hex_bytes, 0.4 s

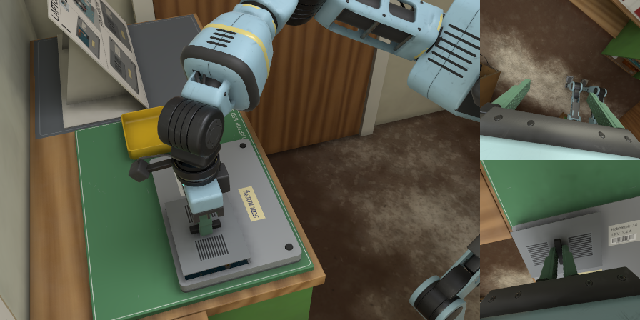R -75 651 519, 1 100 -1, -30 1 96, 11. L 517 516 120, 0 100 0, -58 0 81, 110. Base. Camera 716, -2 70 72, 100 2 0

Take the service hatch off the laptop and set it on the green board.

7AF90C7FB800800800FFF800800800800800800000800800800
